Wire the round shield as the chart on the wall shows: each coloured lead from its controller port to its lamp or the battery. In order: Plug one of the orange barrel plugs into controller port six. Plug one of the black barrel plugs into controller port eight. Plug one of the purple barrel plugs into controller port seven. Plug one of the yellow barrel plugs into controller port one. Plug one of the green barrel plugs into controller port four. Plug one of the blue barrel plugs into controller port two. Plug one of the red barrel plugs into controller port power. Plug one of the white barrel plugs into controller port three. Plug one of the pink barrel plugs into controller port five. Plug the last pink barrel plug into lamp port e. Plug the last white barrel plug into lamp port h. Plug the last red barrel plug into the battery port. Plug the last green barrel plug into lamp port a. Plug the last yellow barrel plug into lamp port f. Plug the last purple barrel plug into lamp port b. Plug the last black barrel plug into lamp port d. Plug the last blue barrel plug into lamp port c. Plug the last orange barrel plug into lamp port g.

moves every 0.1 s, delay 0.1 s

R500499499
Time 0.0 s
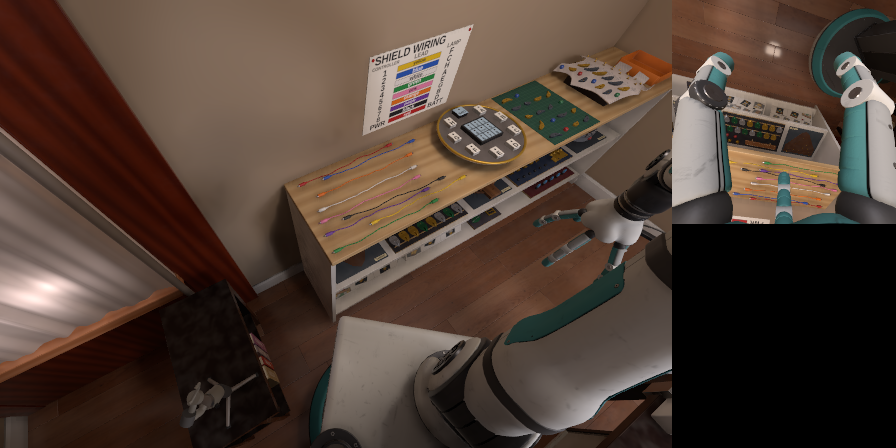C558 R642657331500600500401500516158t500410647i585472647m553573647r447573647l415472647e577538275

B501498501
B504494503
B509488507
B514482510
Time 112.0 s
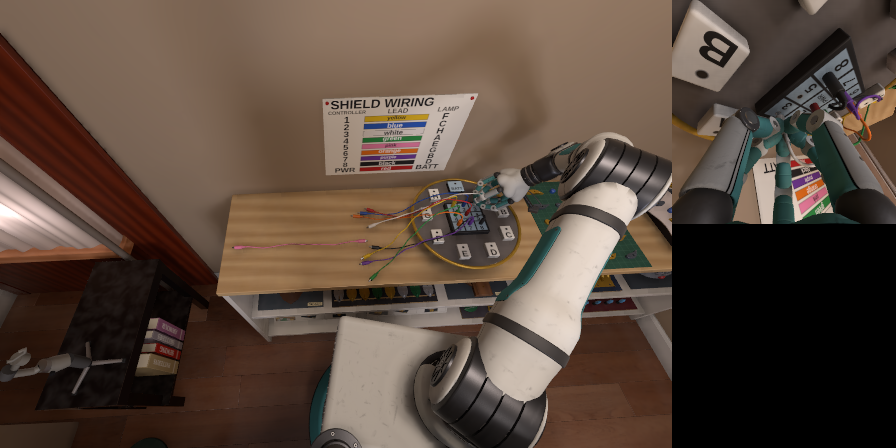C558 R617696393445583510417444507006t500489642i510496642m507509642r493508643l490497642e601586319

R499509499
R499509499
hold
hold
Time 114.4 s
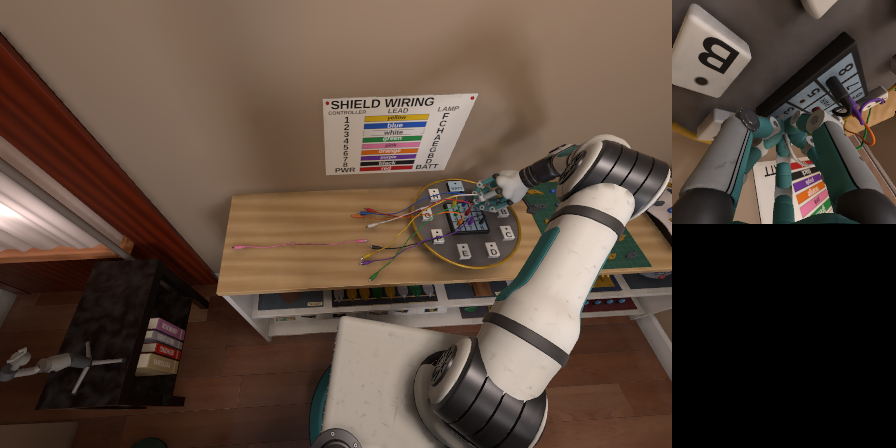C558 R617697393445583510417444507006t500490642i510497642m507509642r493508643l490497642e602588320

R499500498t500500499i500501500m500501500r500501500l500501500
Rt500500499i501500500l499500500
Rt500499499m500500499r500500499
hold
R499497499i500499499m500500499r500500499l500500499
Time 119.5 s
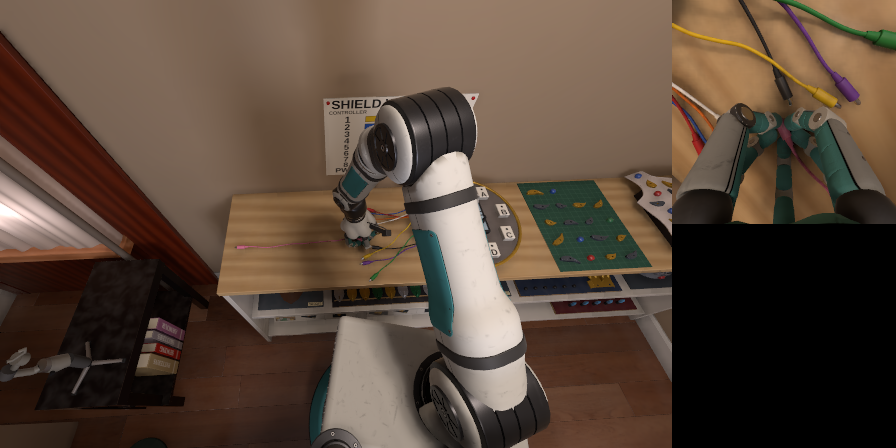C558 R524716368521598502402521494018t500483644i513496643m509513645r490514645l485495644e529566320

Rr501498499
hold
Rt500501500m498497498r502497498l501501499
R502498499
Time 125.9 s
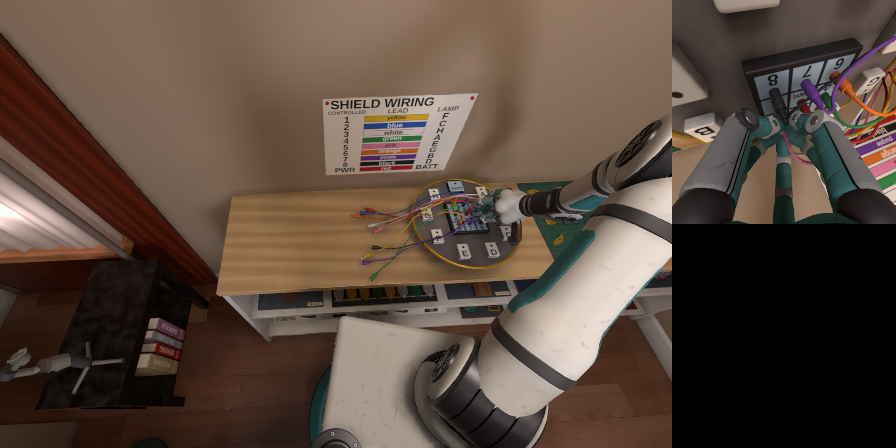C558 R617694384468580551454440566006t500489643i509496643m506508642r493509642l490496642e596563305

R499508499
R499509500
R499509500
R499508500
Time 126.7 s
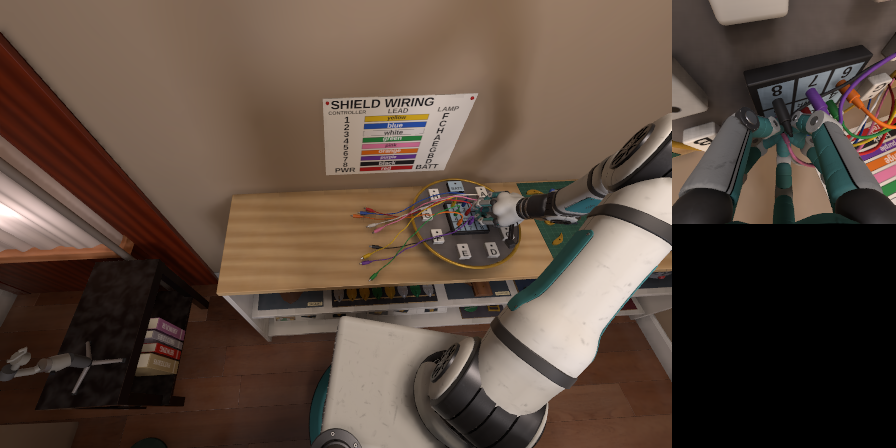C558 R617697384468580551454440566006t500489642i509497642m506509643r493509643l490497642e598565307

hold
hold
hold
hold
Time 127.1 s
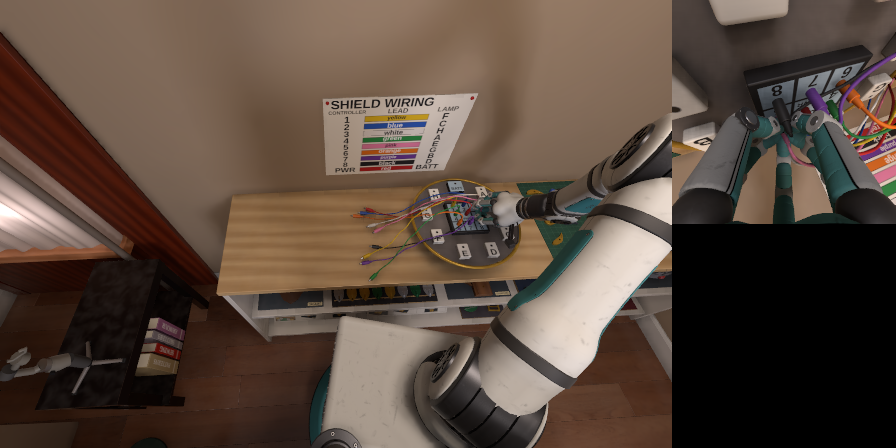C558 R617697384468580551454440566006t500489642i509497642m506509643r493509643l490497642e598565307

hold
hold
hold
hold
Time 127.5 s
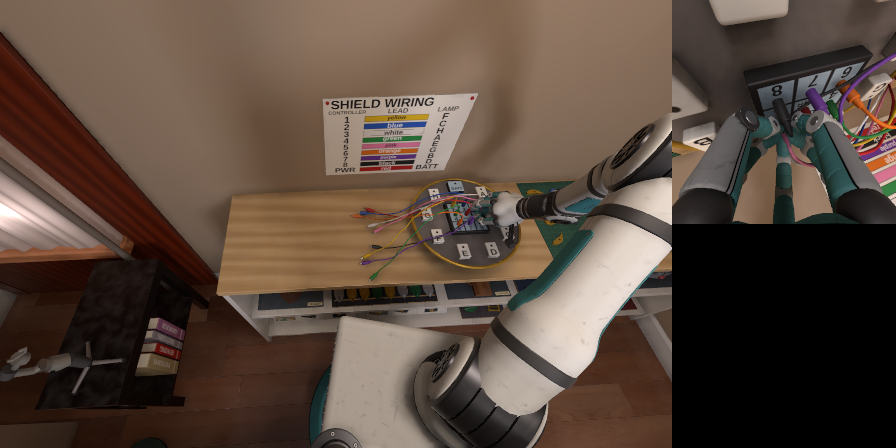C558 R617697384468580551454440566006t500489642i509497642m506509643r493509643l490497642e598565307

hold
hold
hold
hold
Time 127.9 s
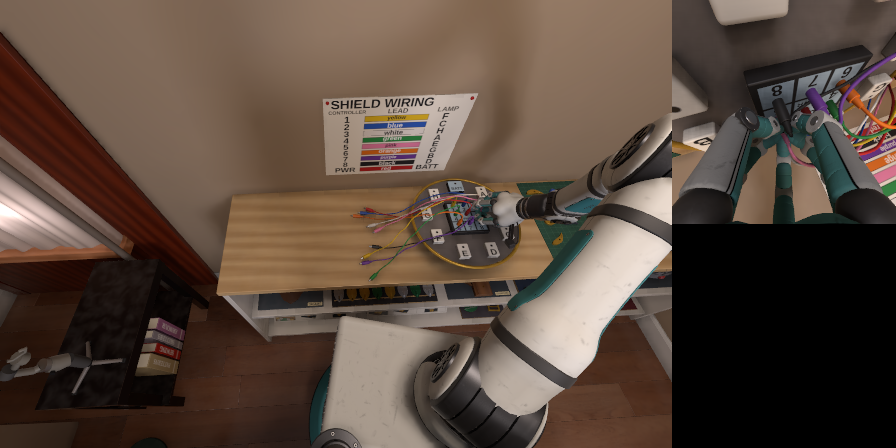C558 R617697384468580551454440566006t500489642i509497642m506509643r493509643l490497642e598565307

hold
hold
hold
hold
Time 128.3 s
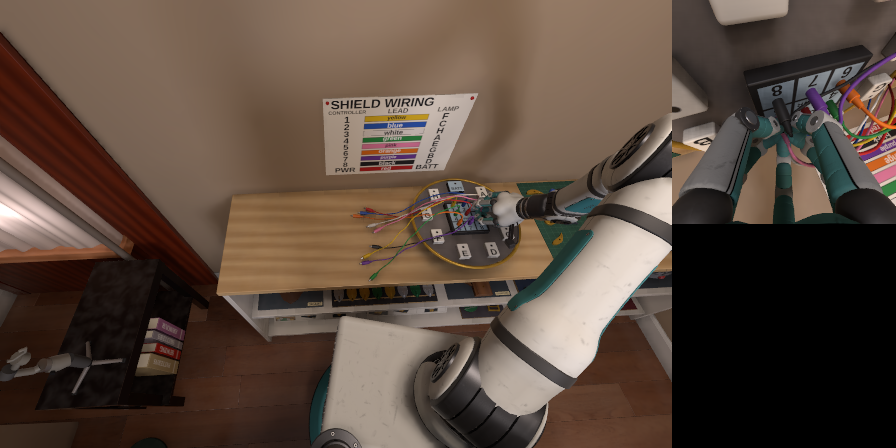C558 R617697384468580551454440566006t500489642i509497642m506509643r493509643l490497642e598565307

hold
hold
hold
hold
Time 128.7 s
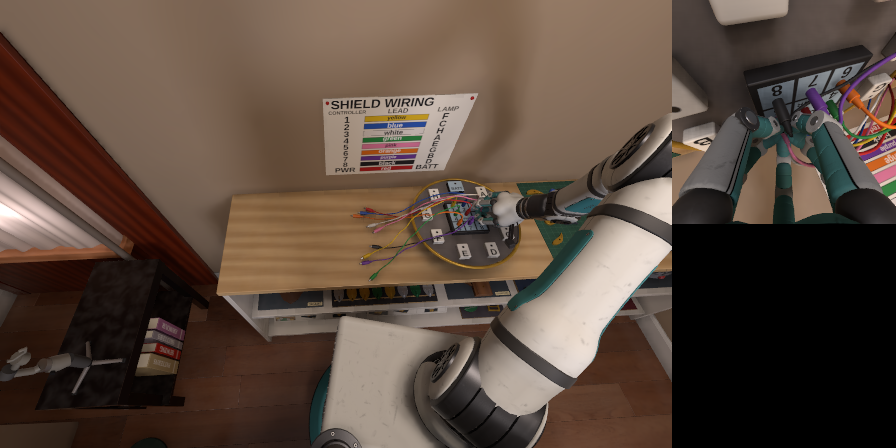C558 R617697384468580551454440566006t500489642i509497642m506509643r493509643l490497642e598565307

hold
hold
hold
hold
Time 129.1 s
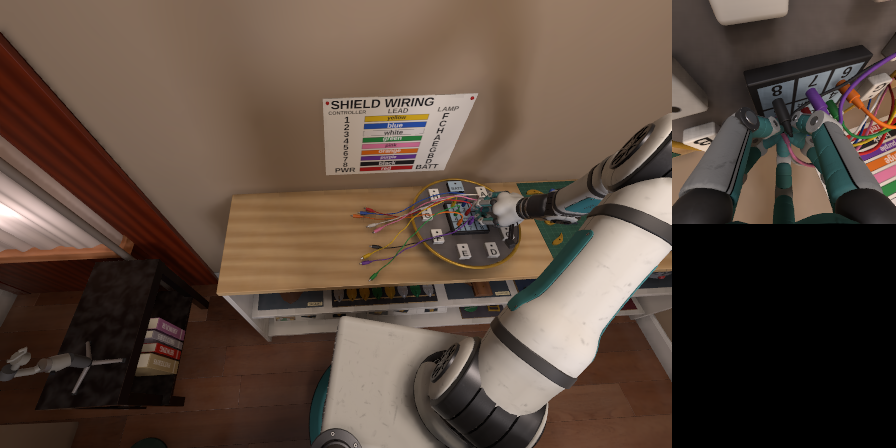C558 R617697384468580551454440566006t500489642i509497642m506509643r493509643l490497642e598565307

hold
hold
hold
hold
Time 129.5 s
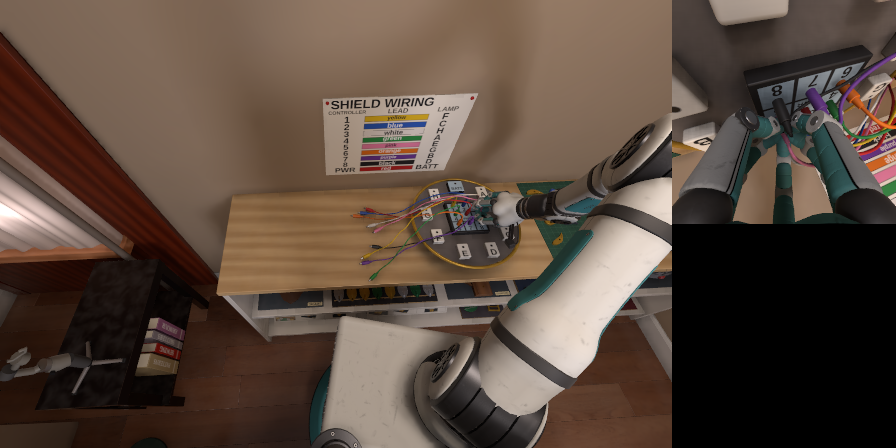C558 R617697384468580551454440566006t500489642i509497642m506509643r493509643l490497642e598565307

hold
hold
hold
hold
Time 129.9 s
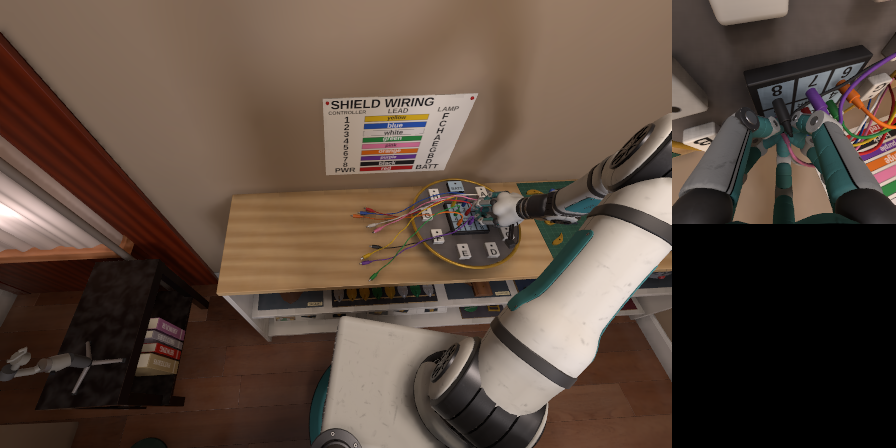C558 R617697384468580551454440566006t500489642i509497642m506509643r493509643l490497642e598565307

hold
hold
hold
hold
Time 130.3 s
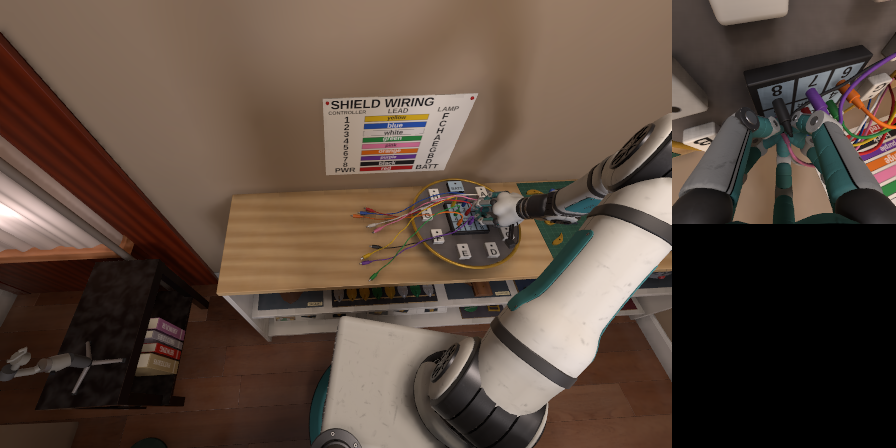C558 R617697384468580551454440566006t500489642i509497642m506509643r493509643l490497642e598565307

hold
hold
hold
hold
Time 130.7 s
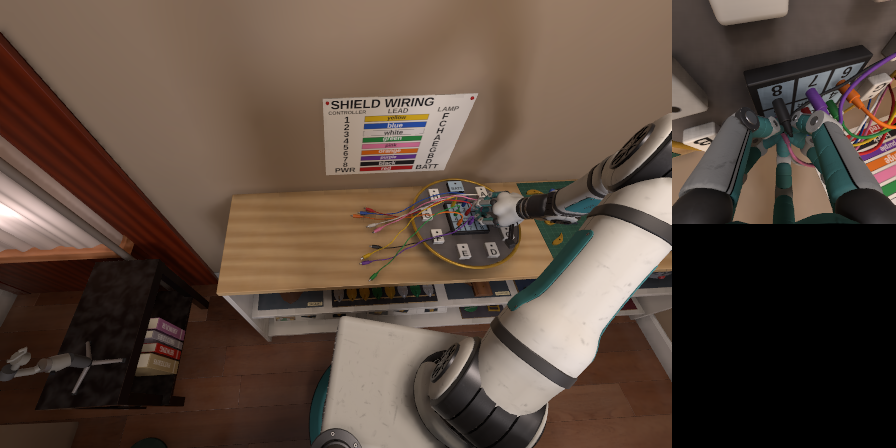C558 R617697384468580551454440566006t500489642i509497642m506509643r493509643l490497642e598565307

hold
hold
hold
hold
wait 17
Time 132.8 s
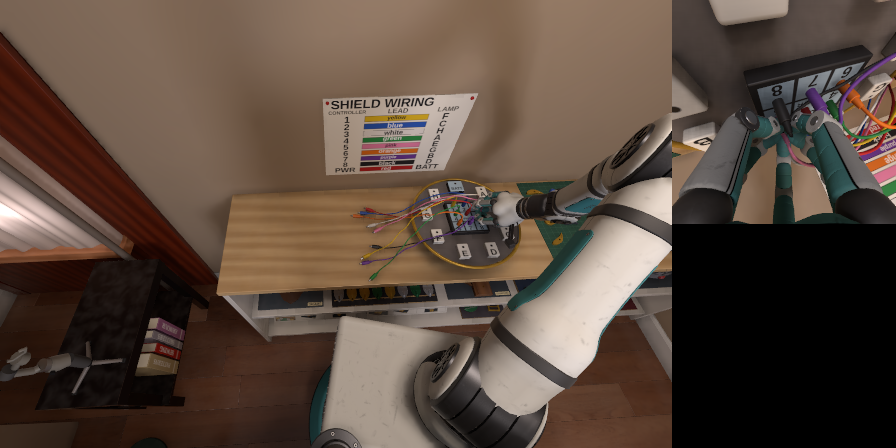C558 R617697384468580551454440566006t500489642i509497642m506509643r493509643l490497642e598565307

hold
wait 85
R499502500t500515490i477507482m486480482r515480482l523507482
R499500500t500512493i480506486m488483486r513483486l519506486
R499499499t500507496i487504491m492488491r509488491l513504491
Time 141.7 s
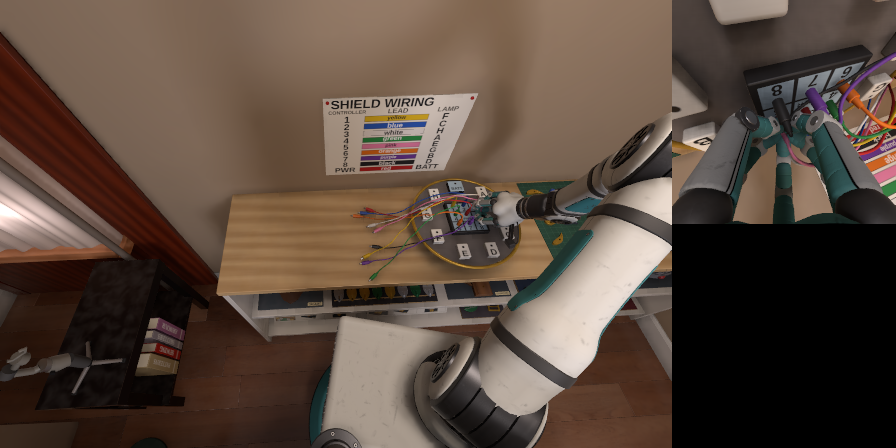C558 R617697384468580551454440566006t500489642i509497642m506509643r493509643l490496642e598565307

Rt500498501i500500499m499499499r501499499l501501499
Rt500491503i509497503m505507503r496507503l492498503
Rt500491504i511497504m506509504r495508504l490497504
Rt500491503i511496504m506509504r495508503l490497504
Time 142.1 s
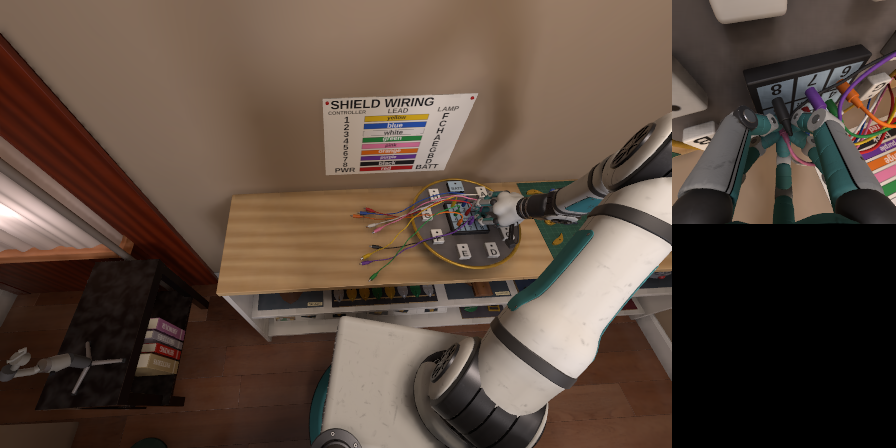C558 R617697384468580550454440566014t500484645i513496644m508512644r491512644l486495644e597565306

R500497499t500496501i510496503m504505502l494498502
R502483496t500495500i510496502m503504500r498503500l496499500
R504468492499500499500t500498500i508497502m502502500r499501500l499500500
R505457490493500496500t500497500i505498501m502503500r498503500l497499500
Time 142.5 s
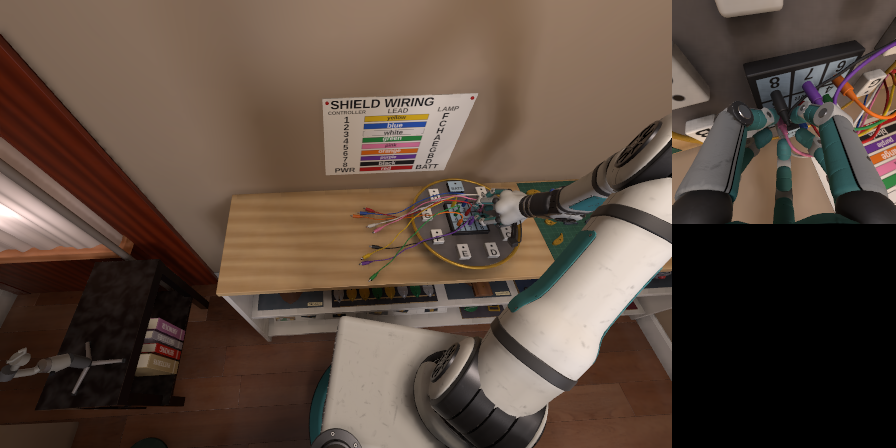C558 R617693383468580550454440566030t500477646i524492647m513518647r487518647l478493646e596563304

R503454491486501492500t500499500i499500499m501501500r499502500l498499500
R491465496482505492500i497501499
R478479501480510495500
R469488503481514497500i497501499m499500500r500499500l501500500
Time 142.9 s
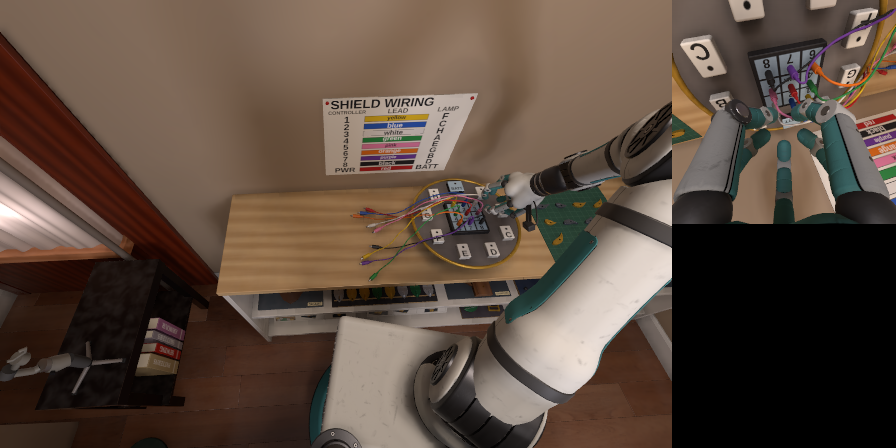C558 R616677380478591534453460579033t500475646i525492647m515520647r486520647l476492646e587551298

R457494503484519501500t500503499i495502498m497496498r503496498l505502498
R446499502487525505500t500500501i499500500m499500500r500499500l500501500
R442501502488528506500t500501500i499501500m499499500r501498500l501501500
R442501502488528505500t500504499i494502498m497495498r504495498l506502498
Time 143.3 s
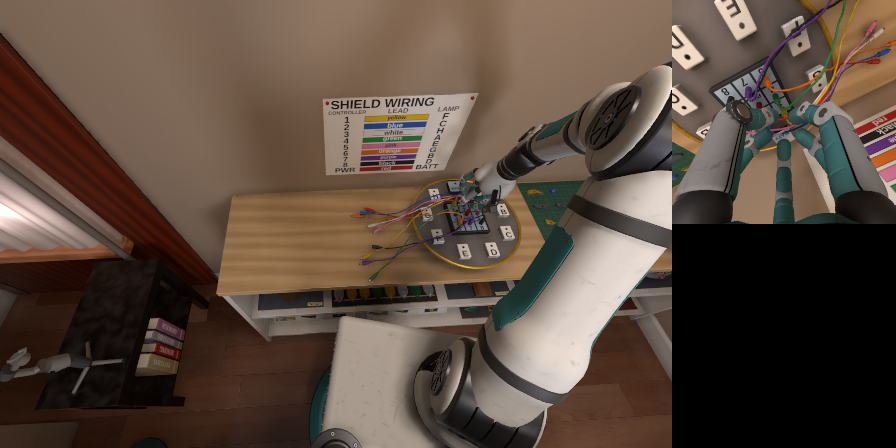C558 R597675381483597518482479596030t500476646i522493646m513518646r487518646l478493646e576548299

R442502502488528504500t500502500i499500501m500499501r500500501l501500501
R442502502489528504500t500503499i497501499m499497499r502498499l503500499
R443502502489528504500t500498501i502499501m502502501r499502501l498499501
R446505502488528503500t500500501i501500501m500501501l499500501
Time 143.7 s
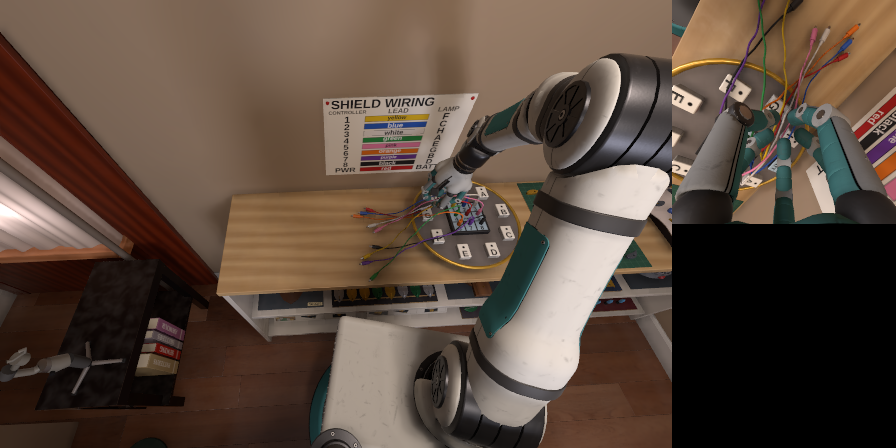C558 R572676382483598508524496597025t500479646i520494646m512516646r488516646l481494646e565547302

R453517502488529502500i501500501r499501501l499500501
R461529502488529501500
R471539501489527501500
R479544500490525500500
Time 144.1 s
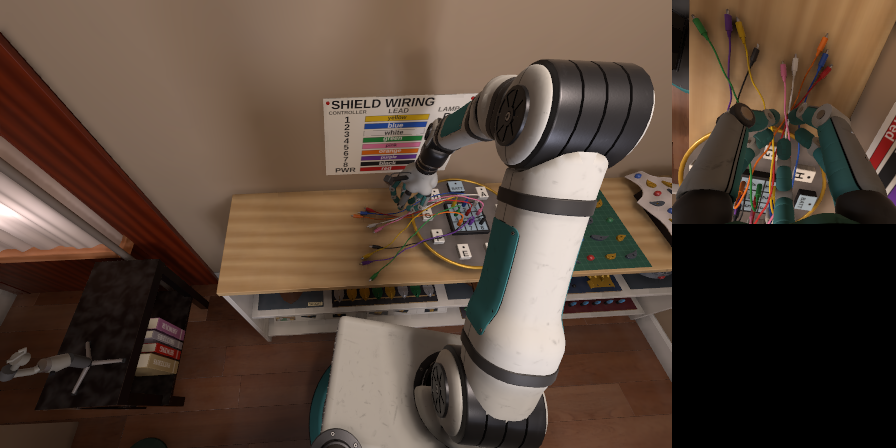C558 R552686383483599497562513577027t500479647i521493647m512518647r487518647l480494647e558552310

R482545500491524499500
R484539500492521499500
R491522499495512500500
R498506499499504500500
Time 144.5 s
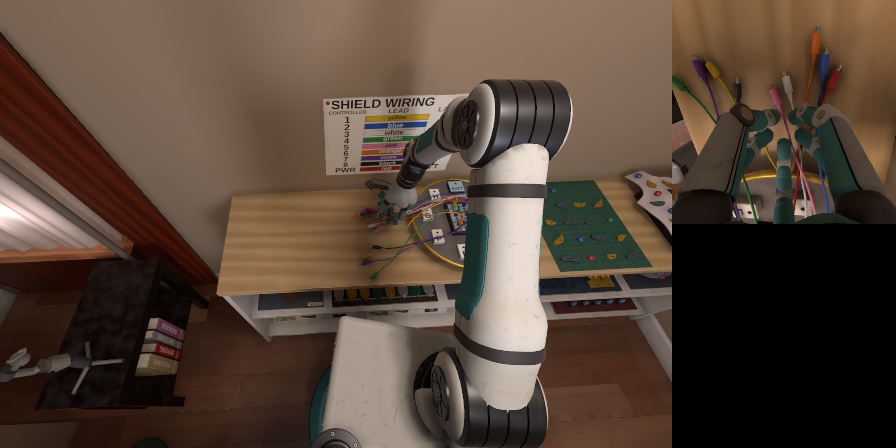C558 R544704382482598489583521551027t500479647i521493647m512518647r487518647l480494647e555564322

hold
hold
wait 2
R502499499
R503498499
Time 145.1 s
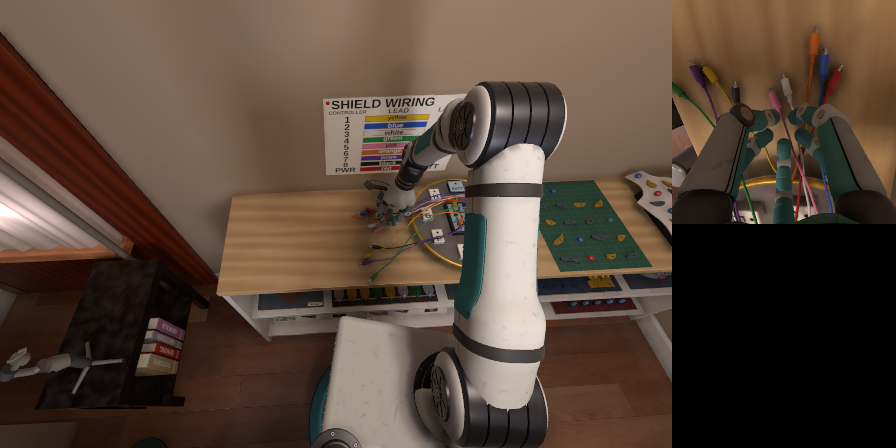C558 R544704383482598489584521550027t500479647i521493647m512518647r487518647l480494647e554565323

hold
R501499499
hold
hold
R493501491492498493500
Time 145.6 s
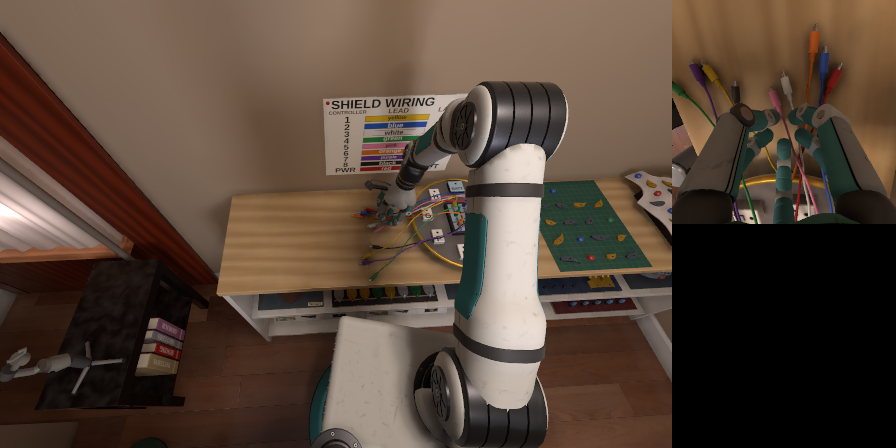C558 R545704383482598489584521550027t500479647i521493647m512518647r487518647l480494647e554565323

R485503480482496482500
R483512479481495480500
R489522485486496485500
R494520494492498492500
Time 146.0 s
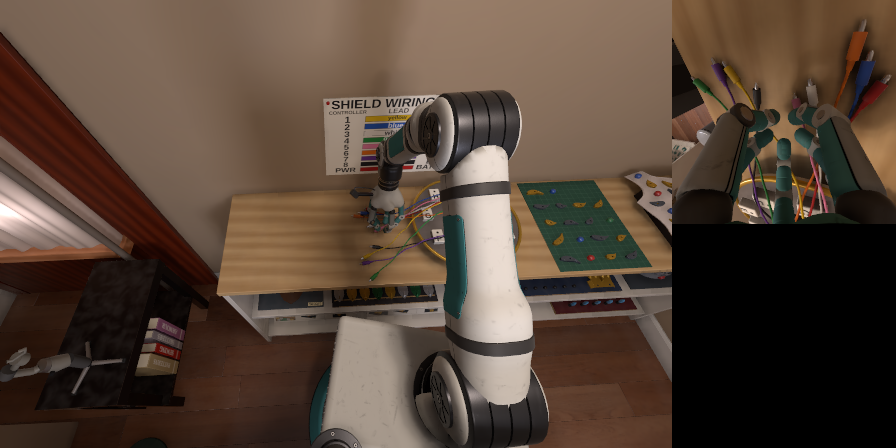C558 R540708376504595468585513551027t500479647i520493647m512518647r487517647l480494647e546571327

R497508503
R498501508
R498503509
R498505509
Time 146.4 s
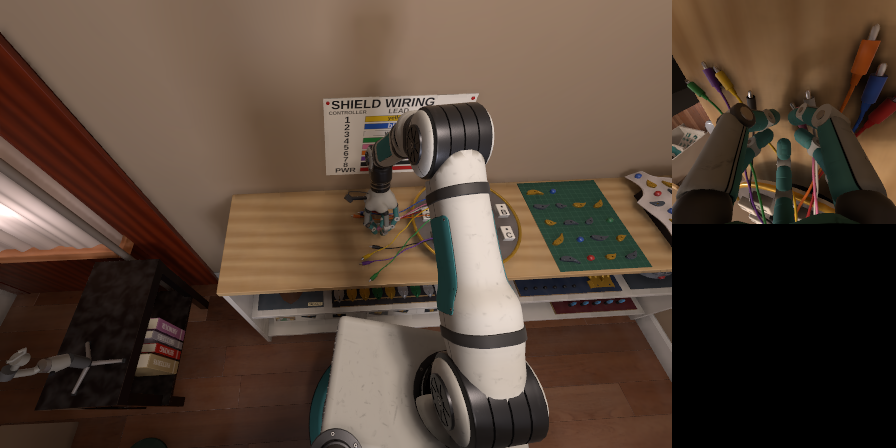C558 R538712377509593464585512551027t500479647i520494646m512518647r487517647l480494647e542578331

R498506509
R498504509
R498502509
R498501508
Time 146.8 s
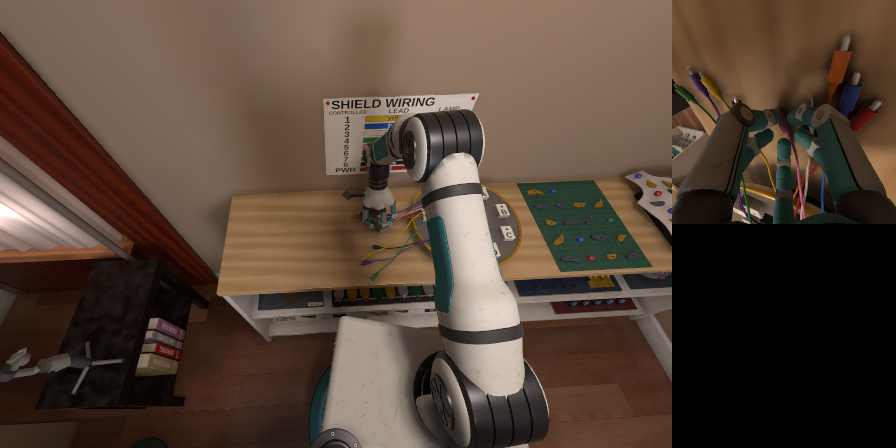C558 R537714382509593464585512551027t500479647i519494646m512518647r487517647l480494647e542583333

R498501509i503500501
R499493506i504500502
R500483502
R507478497506504504500i502500501
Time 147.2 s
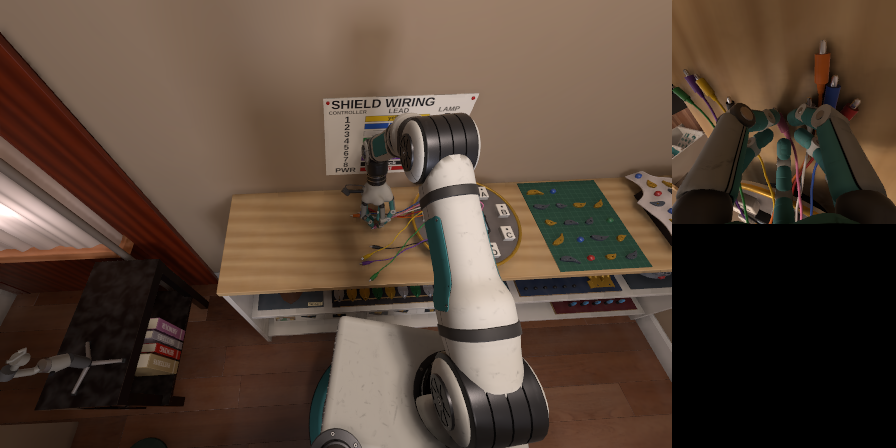C558 R536713385509593464585512551027t500479647i520494647m512518647r487517647l480494647e542585334

R516482492514509511500
R523485489518512516500i500500499
R524486489518512517500
R517490493512509512500
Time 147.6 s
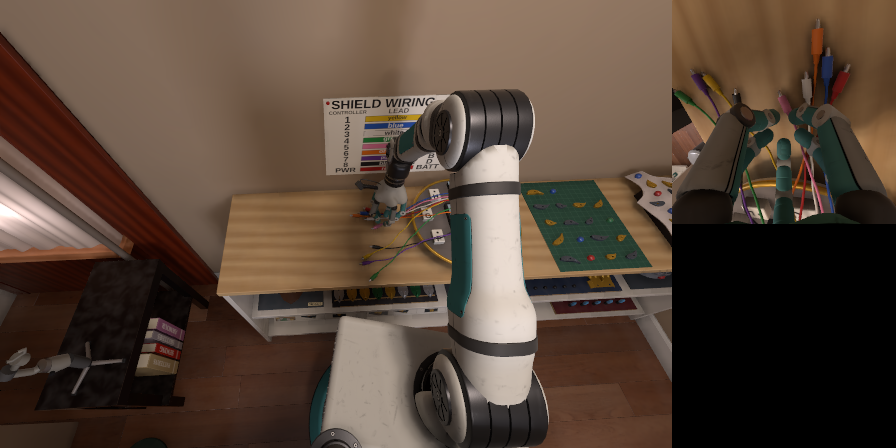C558 R542706383489598483589517543027t500479647i521494647m512517647r487517647l480494647e549570327

R508496497505504505500
R501499499
hold
hold
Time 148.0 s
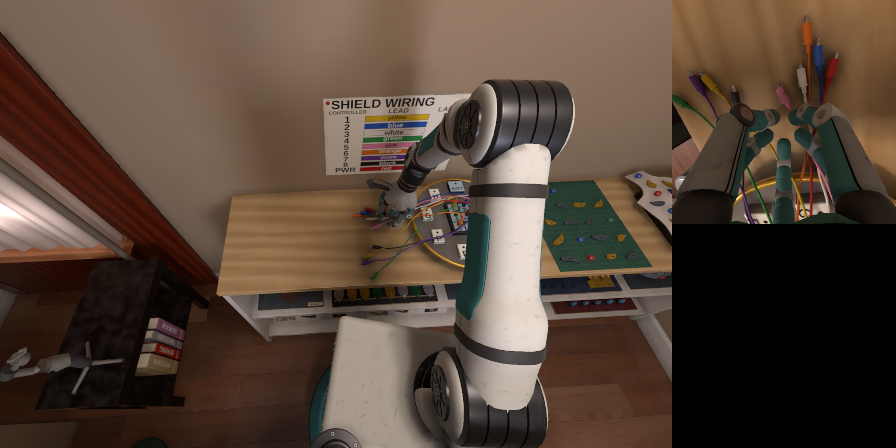C558 R545704382481598492590521539027t500479647i521494646m512517647r487517647l480494647e555564322

R501499499
R498504500
R487518501500502500500
R480529501500503500500
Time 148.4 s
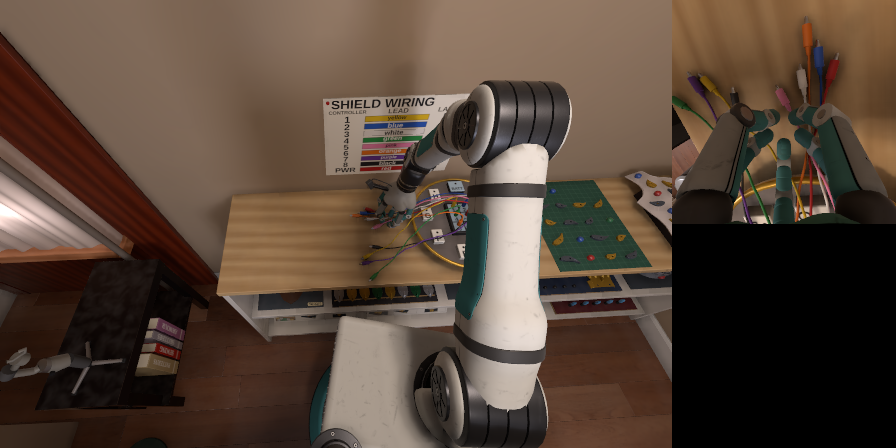C558 R544706382481598492590521539027t500479647i521494646m512517647r487517647l480494647e555565323

R487527500
R496517500
R498506498
R497501497501500500500t500502500i498500500m499497500r502498500l502501500
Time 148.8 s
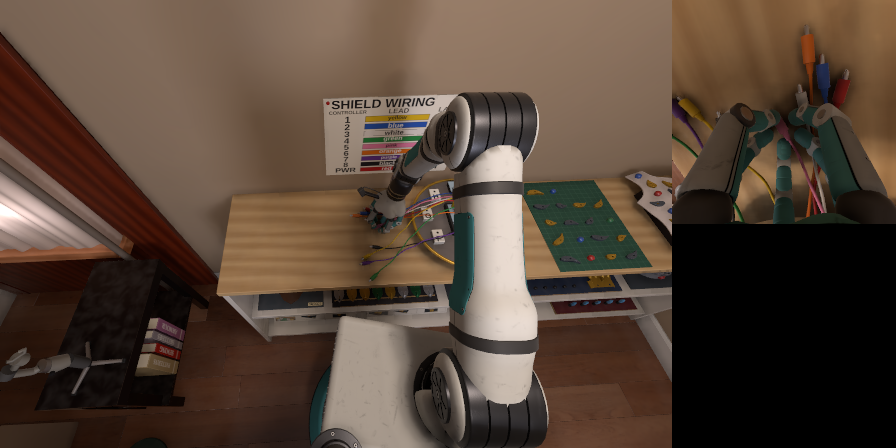C558 R539716383481598492591521536026t500480646i521494646m512517647r487517647l480494647e552572328

R497501497t500501500i499500500m499498499r501498499l502500499
R498501497t500504498i494502497m496494497r504494497l506502497
R498501497t500504499i494502497m496494497r504494497l507502497
R498501498t500503499m496495497
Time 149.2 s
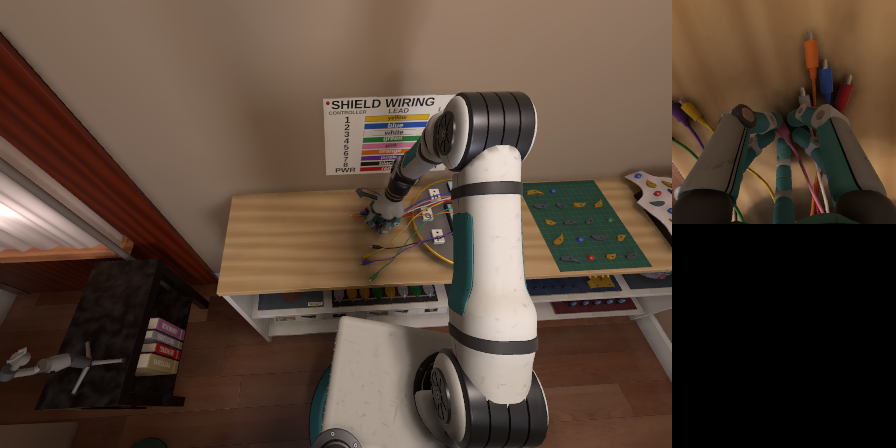C558 R538716382481598492591521537018t500483645i518494645m510514645r489514645l483495645e551571328

R499501498i497501499
Rr503497498
hold
hold
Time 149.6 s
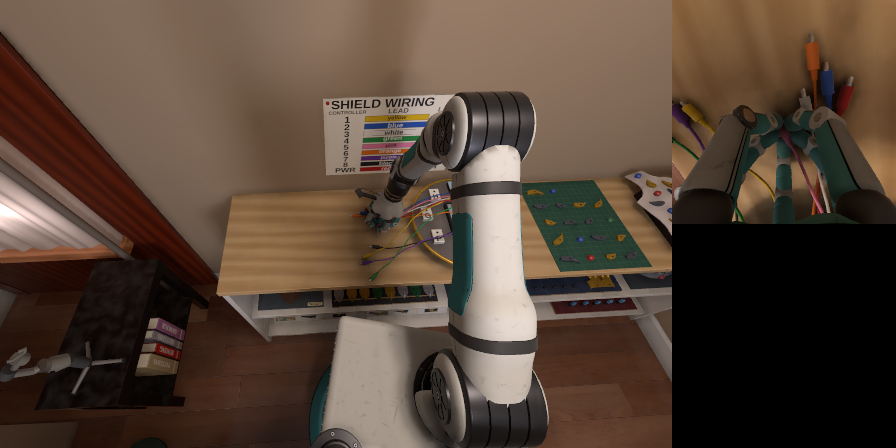C558 R537716382481598492591521537016t500484645i514496643m509513645r490513645l487496644e551571328

R500499498t500502499i499500500m498496498r503496498l502501499
R500496498
R500489498
R501480499t500503499i498501499m496496498r503496498l502501499
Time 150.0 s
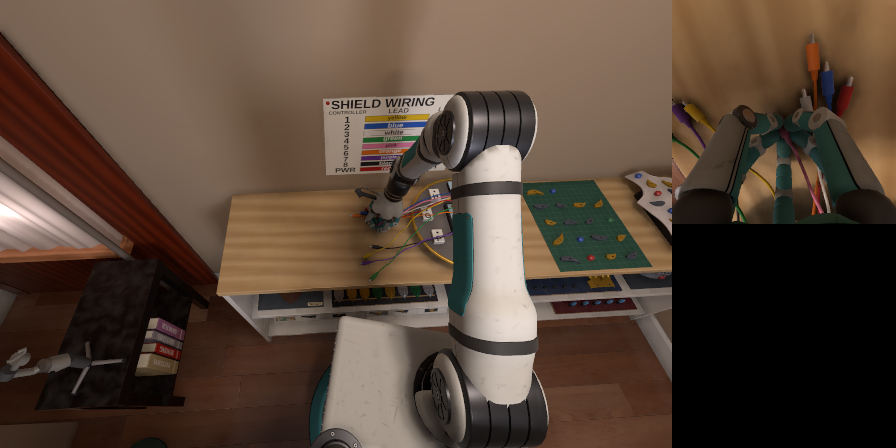C558 R537715382481598492591521537014t500484645i513496643m509511644r491512645l488496643e551571327

R501471499t500503498i497501498m496496497r503496497l503501498
R501467499t500504499i496502498m496496497r504495497l505501498
R501477499t500504498i495502497m495495496l506502497
R501491499t500505498i494502497m495494496r505494496
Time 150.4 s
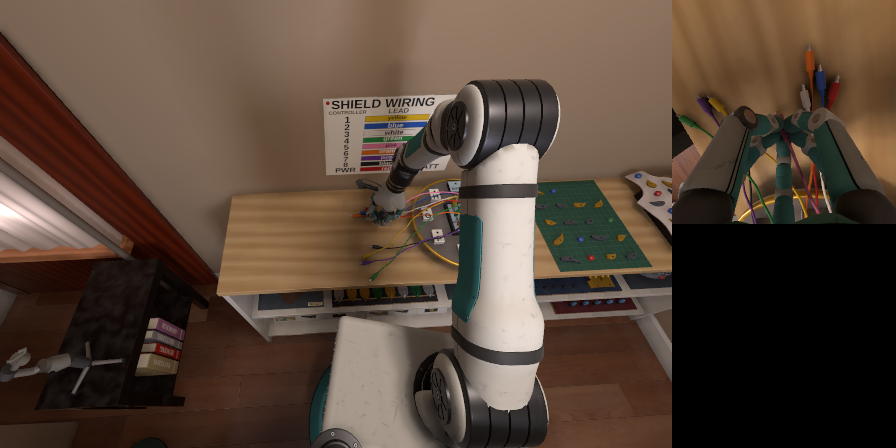C558 R537703382481598493591520537009t500487644i512496643m508509643r493510643l489496643e551564322

Rt500505497i493502496m494493495l507503495
Rt500506497m494493495r506493495l508503495
Ri492503495m493492494r506492494l509504494
Rt500507496i491503495r507491494l510504494
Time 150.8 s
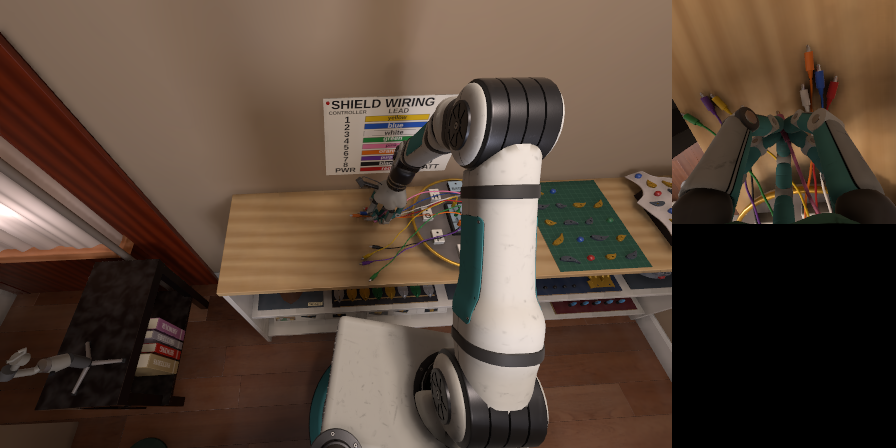C558 R537703382481598492591521537008t500487644i511496643m507509643r493509643l489496643e551563321

R507488496502499497500t500508496i490503494m492491493r507491493l511504493
R518470491505498493500t500509495i489504493m491490492r508490492l512505492
R525456486507497490500t500509494i488504492m491489491r508489491l513505491
R528452485507496488500t500510494i487504491m490488490r509488490
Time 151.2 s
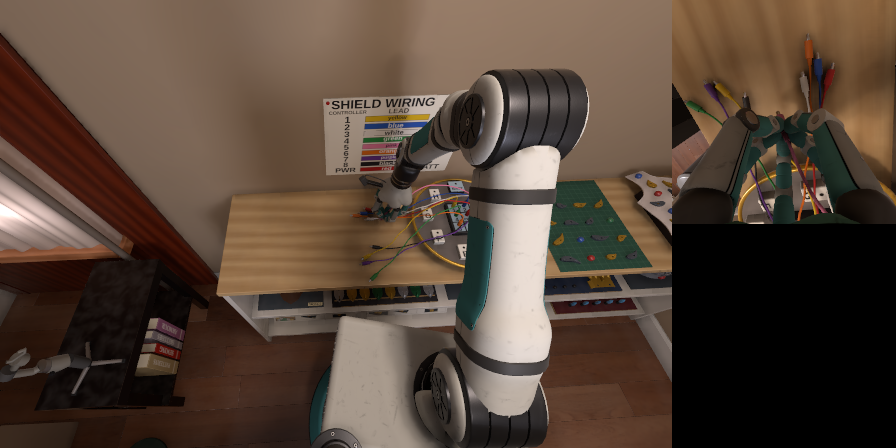C558 R542694379488599497591513539007t500488644i511497643m507509643r493509643l490496643e551557316

R529454485507496487500t500510493i486504490m490487489l514506489
R531456484507496487500t500511493i485504489m489486488r510487489l515506489
R536464482507496487500i484505489m488486488r511486488l516506488
R544478479507496486500t500512492i483505488m488485487r511485487l517506488
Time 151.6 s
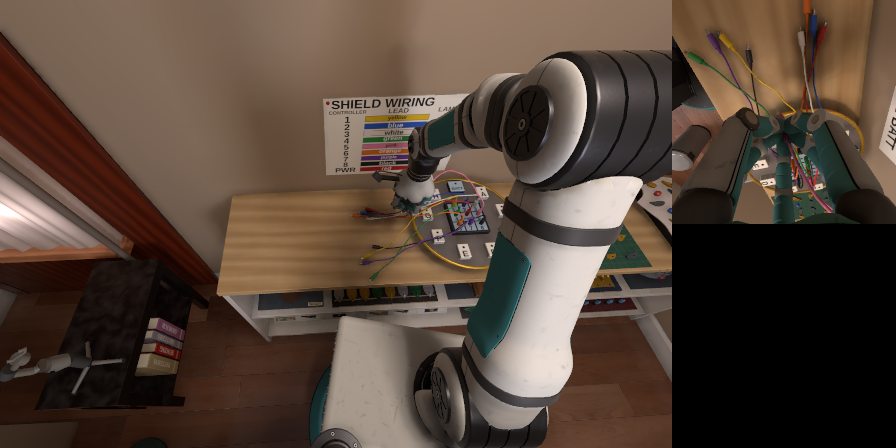C558 R555675374506600508589491545006t500489643i510497642m507508643r493509643l490497642e552543297

R549489476506496486500t500513492m487484486r512485487l518507487
R550494475506496487500t500514491i482506487m487484485r512484486l519507486
R551496475506497487500i481506486m486483485r513483485l520507485
R552497475506497486500t500515490i480506485m485482483r513483484l520508484
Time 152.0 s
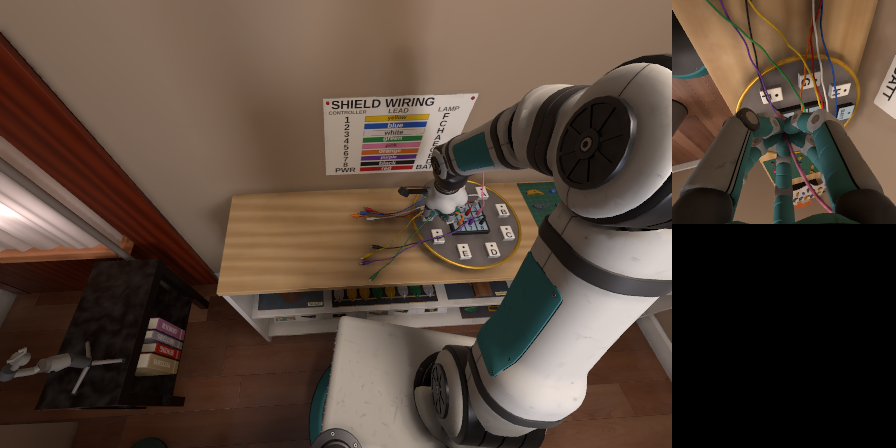C558 R576670364524595519582470548006t500489643i510497642m507508643r494508643l490497642e555537284

R547500477505497487500t500515489i479506484m485482482r514482483l521508483
R539505480504497489500t500516488i478507483m484481481r515481482l522508482
R532511484503498491500t500517488i477507482m484480480r515481481l523508481
R520524490502499494500t500517488i476507481m483480479r516480480l524509480
